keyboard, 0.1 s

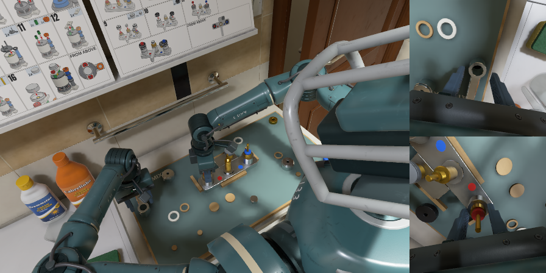R -62 751 559, 0 100 0, 13 0 -99, 37. L -267 757 464, 0 100 0, -89 0 -45, 50. Base. Camera 1661, -7 72 69, 100 9 0

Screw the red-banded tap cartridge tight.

R> q12
